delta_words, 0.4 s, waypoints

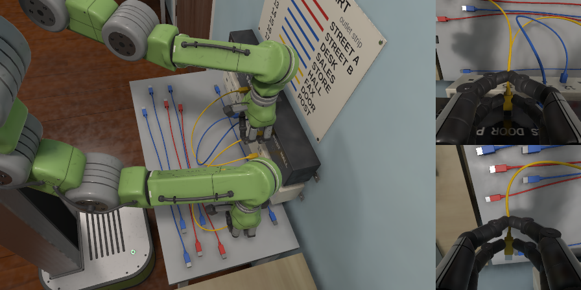R 127 799 276, 0 100 0, -19 0 98, 0, tips 18 -4 148, 18 6 146, -18 12 146, -18 -11 145. L 153 690 480, -1 100 0, -28 0 96, 0, tips 19 4 146, 18 -5 146, -18 -12 145, -18 11 145. Base. Camera 925, 8 84 54, 100 -10 0

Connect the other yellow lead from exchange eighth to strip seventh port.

R right 0t500534476i500456465m500457468r500541471 L right 10 up 2 away 3 tipaway 0t500469477i500543465m500542469r500459471 B500500500
